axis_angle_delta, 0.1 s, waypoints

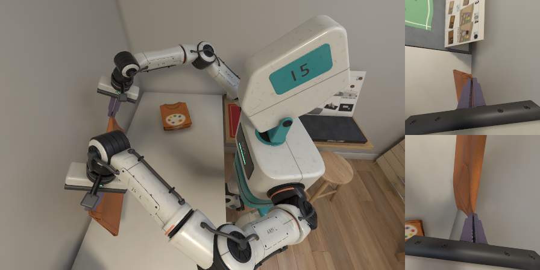R 656 -208 1143, 50 -9 -86, 87 6 49, 3. L 630 171 1144, 49 10 -87, 87 5 49, 5. Base. Camera 344 383 1675, -7 -64 -77, -100 9 1

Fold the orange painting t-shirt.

right position: 2.5 -0.2 -0.2; rotation: 0.08 -0.79 -0.61 4.2; gripper: 0.1
left position: 4.1 0.1 0.1; rotation: 0.05 -0.83 -0.55 4.6; gripper: 0.7
base: 0.0 0.0 0.0
